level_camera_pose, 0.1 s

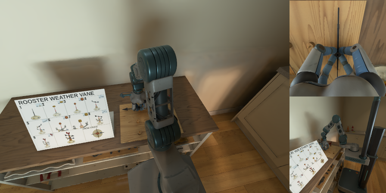R -38 679 507, 0 100 0, 58 0 81, 14, tips 0 -16 156, 17 0 156, 0 17 157, -17 0 156. Base. Head -13 48. Camera 722, 0 75 67, 100 0 0
R490670377500600500558500581014t500500500i500500500m500500500r500500500 B500500500 E500500

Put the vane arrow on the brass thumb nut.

R491665377499600500557500582000t500509496i488500494m500487493r512500494 E499500
